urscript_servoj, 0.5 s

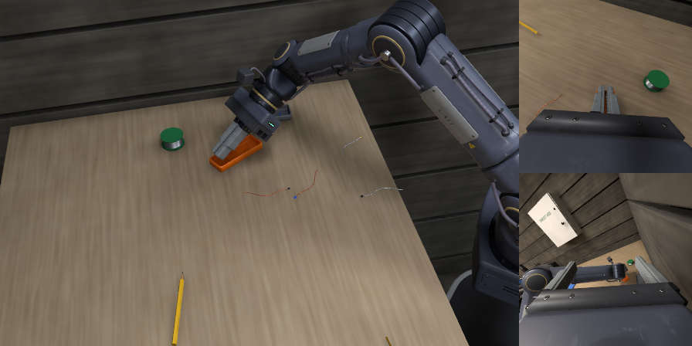R joints -7 -3 0 112 80 42 96, 465 -68 351, 58 81 -7, 73 -55 -41, 110. L joints -17 53 -11 76 106 -65 115, 645 274 38, 35 72 -60, 90 -44 0, 4. Torso joints 381. Camera 3 1052 903, 43 -60 -68, -84 -54 -5
servoj([-0.1256, -0.0570, 0.0057, 1.9530, 1.4026, 0.7296, 1.6775]) # right
rq_move(0) # right
servoj([-0.3017, 0.9334, -0.1923, 1.3198, 1.8416, -1.1267, 2.0037]) # left
rq_move(247) # left
set_torso([0.381])

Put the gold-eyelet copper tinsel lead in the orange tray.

servoj([-0.3038, 0.9548, -0.1948, 1.3308, 1.8320, -1.1175, 2.0380]) # left
rq_move(255) # left
